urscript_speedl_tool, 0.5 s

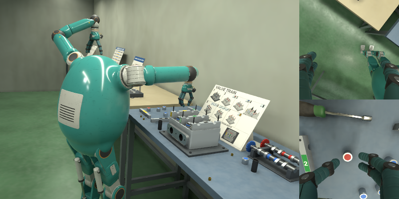R 290 450 1743, 0 100 -1, -83 -1 -55, 37, tips 0 -28 145, 12 27 146, -12 26 146. L -411 146 1960, 0 100 0, 81 0 -59, 126, tips 0 75 145, 12 -74 147, -12 -74 147. Base. Camera 1400, 2 24 97, 100 -7 0

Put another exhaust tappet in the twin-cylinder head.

speedl(in_tool([-0.022, -0.014, 0.058, 0.00, 0.00, 0.00]), a=5) # right
rq_move(179) # right
set_thumb([0.000, 0.000, 0.000]) # right
set_index([0.000, 0.000, 0.000]) # right
set_middle([0.000, 0.000, 0.000]) # right
speedl(in_tool([0.000, 0.000, 0.000, 0.00, 0.00, 0.00]), a=5) # left
rq_move(0) # left
set_thumb([0.000, 0.000, 0.000]) # left
set_index([0.000, 0.000, 0.000]) # left
set_middle([0.000, 0.000, 0.000]) # left
set_base([0.000, 0.000, 0.000])
